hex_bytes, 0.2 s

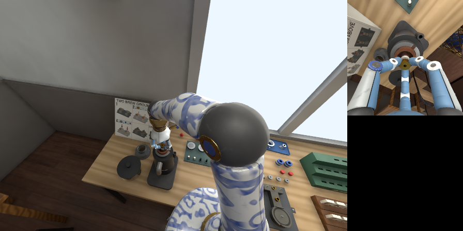R -59 582 354, 1 100 1, -9 1 -100, 18, tips 0 -17 146, 14 9 146, -15 8 146. Base. Camera 845, 0 71 70, 100 0 0

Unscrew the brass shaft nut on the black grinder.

7FD8038088017FE717FA18007EE8078118088127F480280C800800800
